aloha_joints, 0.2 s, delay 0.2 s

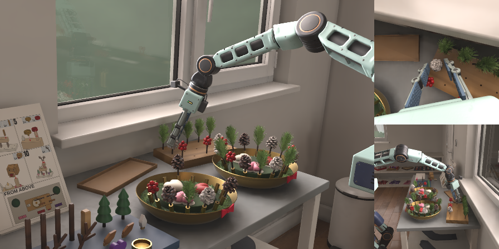R joints 19 70 41 60 -38 42 -14, 766 47 87, 31 19 -93, 50 -87 0, 46. Torso joints 352. Base. Camera -306 1209 596, 63 -72 -28, -74 -67 6
[0.335, 1.229, 0.710, 1.044, -0.657, 0.740, -0.238, 0.33, 0.352, 0.000, 0.000, 0.000]

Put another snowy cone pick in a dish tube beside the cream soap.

[0.324, 1.258, 0.699, 1.025, -0.660, 0.722, -0.242, 0.33, 0.352, 0.000, 0.000, 0.000]
